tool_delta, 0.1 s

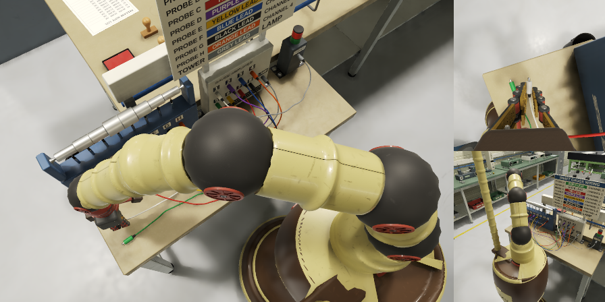R -296 921 177, -6 100 -2, -36 0 93, 12. Camera 986, 2 92 40, 100 -2 0

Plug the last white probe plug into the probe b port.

R500502480499499519488
